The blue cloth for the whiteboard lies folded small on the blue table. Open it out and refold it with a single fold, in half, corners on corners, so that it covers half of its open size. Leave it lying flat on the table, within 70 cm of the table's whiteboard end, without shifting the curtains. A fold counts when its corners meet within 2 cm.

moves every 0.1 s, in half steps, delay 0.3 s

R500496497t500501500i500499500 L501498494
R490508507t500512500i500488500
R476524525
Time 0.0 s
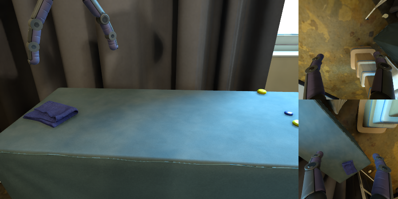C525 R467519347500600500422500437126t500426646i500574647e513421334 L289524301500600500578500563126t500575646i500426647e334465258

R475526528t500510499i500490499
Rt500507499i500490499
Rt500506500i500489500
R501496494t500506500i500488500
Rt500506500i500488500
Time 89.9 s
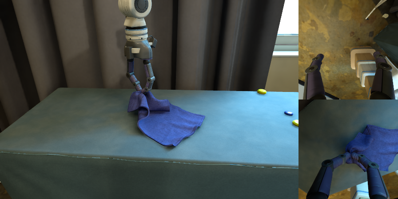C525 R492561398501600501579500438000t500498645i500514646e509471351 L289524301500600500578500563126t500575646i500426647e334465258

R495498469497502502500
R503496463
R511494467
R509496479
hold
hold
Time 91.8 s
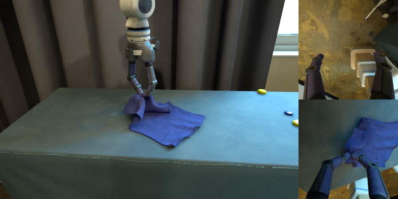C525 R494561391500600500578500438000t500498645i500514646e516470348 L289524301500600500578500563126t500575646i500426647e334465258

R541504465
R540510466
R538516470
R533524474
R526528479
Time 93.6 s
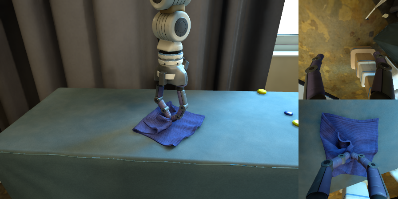C525 R513573377500600500578500438001t500495645i500513646e531470338 L289524301500600500578500563126t500575646i500426647e334465258

Rt500499500
R499494498t500501500
R500474497t500501500
R499456498500504500500
R494464499500528500500
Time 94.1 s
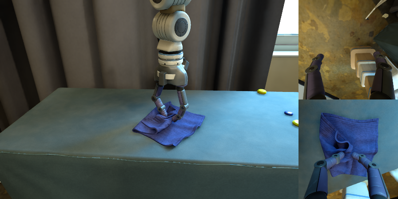C525 R513573377500600500578500438017t500482646i500516647e531470338 L289524301500600500578500563126t500575646i500426647e334465258

R491484501500556500500
R491494504500570500500
R489496505500570500500
R489494505500572500500
R491494504500570500500
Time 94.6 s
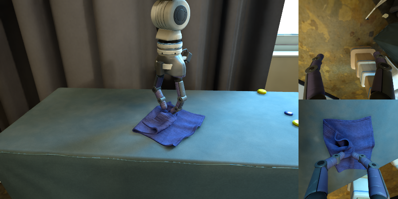C525 R512567378500600500564500423017t500483646i500517647e532468337 L289524301500600500578500563126t500575646i500426647e334465258

R491496504500570500500
R489496505500572500500
R489496505500570500500
R489494505500570500500
R491494504502570499500
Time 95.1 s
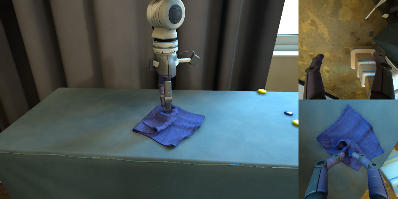C525 R509567380500600500504500400017t500483646i500517647e530469338 L289524301500600500578500563126t500575646i500426647e334465258

R491496504502566499500
R494496502500544500500
hold
hold
hold
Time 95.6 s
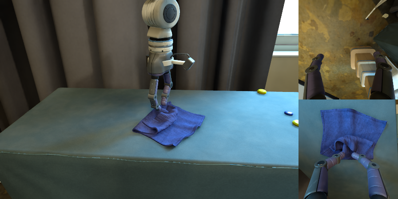C525 R507566382500600500443500418017t500483646i500517647e528470340 L289524301500600500578500563126t500575646i500426647e334465258

R515496504500516500500
R530494511500532500500
R534494513500538500500
R533496511502538499500
R530498511502538499500
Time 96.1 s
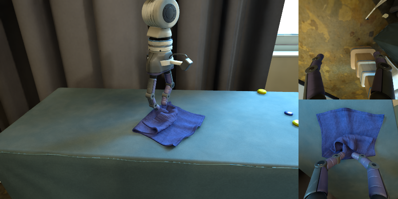C525 R508566383500600500434500425017t500483646i500517647e528470340 L289524301500600500578500563126t500575646i500426647e334465258

R526500509500534500500
R515508504500522500500
R504518499
R500522497
R500522497
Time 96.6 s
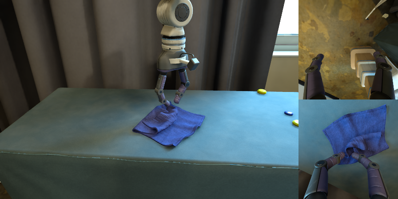C525 R516566387500600500412500452017t500483646i500517647e527471340 L289524301500600500578500563126t500575646i500426647e334465258

R500512497
R499502496
hold
hold
Rt500505500i500494500
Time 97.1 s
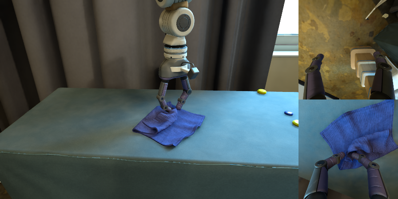C525 R517572387500600499411500455017t500483646i500517647e525474341 L289524301500600500578500563126t500575646i500426647e334465258

hold
Rt500505500i500494500
Rt500505500i500494499
Rt500505500i500494500
Rt500505500i500495500
Rt500505500i500494500
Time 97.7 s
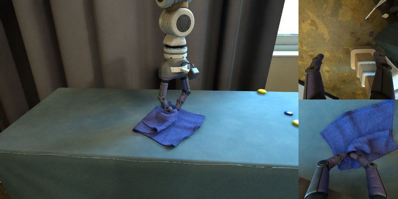C525 R517572387500600500411500455007t500488646i500511647e525473341 L289524301500600500578500563126t500575646i500426647e334465258

Rt500506499i500493499
Rt500504499i500496499
Rt500516492i500477488
Rt500528483i500462474
Rt500536475i500452460
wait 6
R500494497500502500500
R505480496500514500500
R510466493500528500500
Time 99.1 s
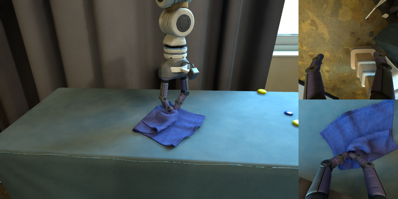C525 R517572387500600500411500455000t500492647i500508648e525473341 L289524301500600500578500563126t500575646i500426647e334465258

R513466491500536500500
R513476491500538500500
R515480489500540500500
R512482489500536500500
R509488491500522500500i500453461
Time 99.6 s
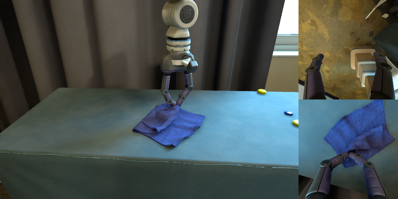C525 R519567387500600500403500474000t500492647i500508648e528471340 L289524301500600500578500563126t500575646i500426647e334465258

R501494494500508500500
hold
hold
hold
hold
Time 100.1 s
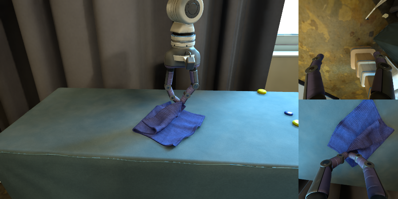C525 R521564385500600500400500495000t500492647i500508648e530470338 L289524301500600500578500563126t500575646i500426647e334465258

R500496497
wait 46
R507496493500516500500
R513494488500532500500
R518494487500538500500
R518494487502538499500
R517498486500538500500
R517504486500538500500t500534476
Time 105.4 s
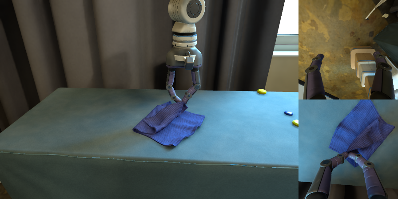C525 R522564385500600500400500507000t500493647i500508648e531469337 L289524301500600500578500563126t500575646i500426647e334465258

R517508486500538500500
R514510485500538500500i500454462
R512514486500538500500
R511518485500536500500t500531478i500458464
R507510490502522499500
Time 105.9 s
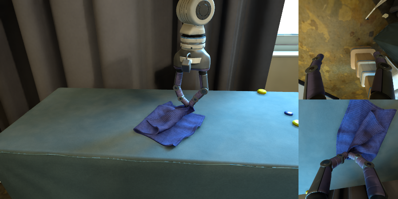C525 R527565382500600500409500541000t500493647i500507647e534468335 L289524301500600500578500563126t500575646i500426647e334465258

R503502493i500457464
hold
hold
R484484494501486502500t500531479i500457465
R469476491501472502500t500520486i500469477
